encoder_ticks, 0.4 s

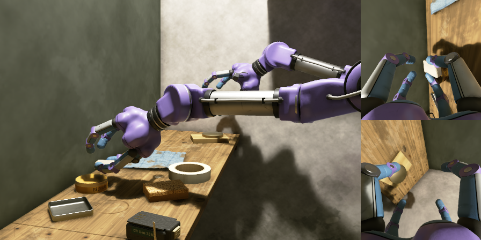R joints 41 2 65 19 -63 65, 911 -285 170, 79 -1 -62, 40 -75 53, 140, tips 0 -80 179, 79 0 179, 0 79 179, -80 0 179. L joints 47 3 39 -1 -35 68, 950 329 81, 83 14 -55, -27 -76 -59, 45, tips 0 33 179, 32 0 179, 0 -32 178, -34 -2 179. Camera 276 1041 341, 52 -84 -17, -85 -52 1
2514,2075,2788,2265,1328,2785,140,0,-80,179,79,0,179,0,79,179,-80,0,179,2583,2080,2492,2034,1653,2823,45,0,33,179,32,0,179,0,-32,178,-34,-2,179

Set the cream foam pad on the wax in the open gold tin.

2514,2075,2787,2264,1328,2786,141,0,-80,179,79,0,178,0,79,179,-80,-1,179,2615,2118,2436,2098,1686,2754,44,0,32,179,32,0,179,0,-31,178,-33,0,179
